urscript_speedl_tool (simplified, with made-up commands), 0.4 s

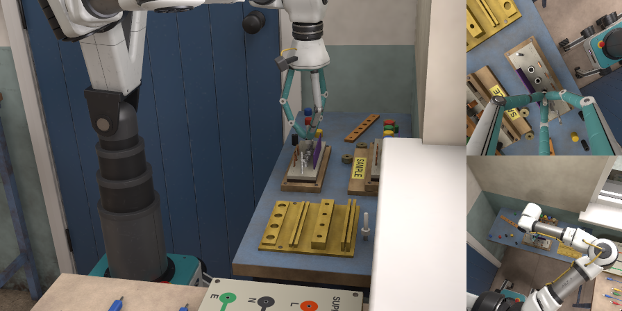R 125 488 1186, -1 100 1, -27 -2 96, 3, tips 0 -7 200, 7 5 201, -7 4 200. Base. Camera 569, -3 41 91, 100 7 0

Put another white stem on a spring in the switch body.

speedl(in_tool([0.000, 0.001, 0.008, 0.01, 0.03, 0.00]), a=5)
rq_move(255)
set_thumb([0.000, 0.000, 0.000])
set_index([0.000, 0.000, 0.000])
set_middle([0.000, 0.000, 0.000])
set_base([0.000, 0.000, 0.000])
